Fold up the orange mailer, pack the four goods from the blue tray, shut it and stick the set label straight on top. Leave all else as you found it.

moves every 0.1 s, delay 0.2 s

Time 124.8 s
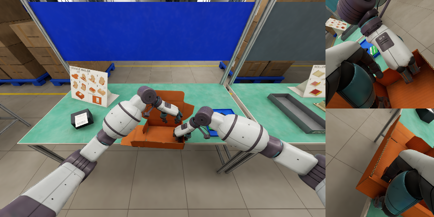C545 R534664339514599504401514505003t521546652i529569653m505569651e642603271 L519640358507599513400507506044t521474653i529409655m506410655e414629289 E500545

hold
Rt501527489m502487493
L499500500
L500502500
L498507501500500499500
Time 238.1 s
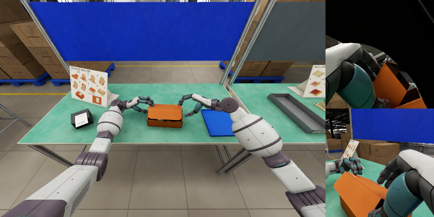C545 R532623371433574502463464585063t521516653i530599654m505599654e632625253 L477641389590543490457590495054t522479653i529402655m506406654e422632288 E500545

R456511504506514507500e451541484
R468515508508509506500e459532485
R483518512510504505500e478516491
R493519516505499502500
R496516520496496498500t500501500
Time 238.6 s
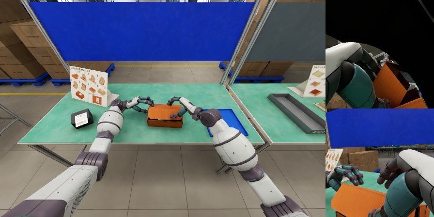C545 R514629375427565523485452586063t522516654i530599654m505599654e614641246 L478641389590543490457590495054t521479653i529402655m506406654e422632289 E500545

R496512522490494494500
R496511522486493492500
R498507517488495493500
R500503509t498503499
R500507499500498499500
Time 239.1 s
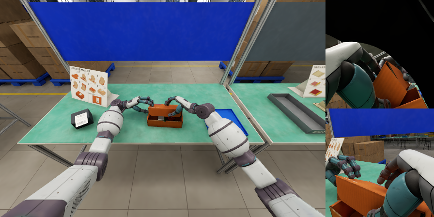C545 R512636384432573505473468591064t523515654i530599654m505599654e615634263 L477641389590543490457590495054t521479653i529403655m506406654e422632288 E500545

R499513493503496500500t497504499
R498517488504494500500
R496518484504494500500t497503500 Lt501503501i500499500m500497501
R496515482496497496500t499503500i500499500m501498500 L492494501500500501500t501506501i500496500m500495501
R499510482486503491500t501505500i500497500m501496500 L479484501500499503500t501507501m500495500
